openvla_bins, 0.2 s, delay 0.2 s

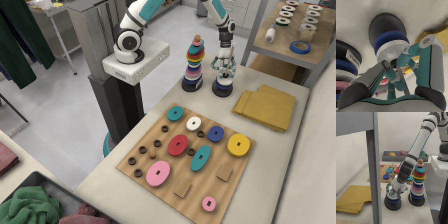R 331 -227 1180, 6 92 40, 12 39 -91, 71, tips 0 28 90, 26 -8 108, 31 39 151, -32 40 151, -26 -8 108. Base. Camera 842, 0 -65 -76

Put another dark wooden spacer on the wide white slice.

128 128 128 128 128 128 168 128 127 134 128 128 128 131 135 126 125 135 127 128 128 128 128 128 128
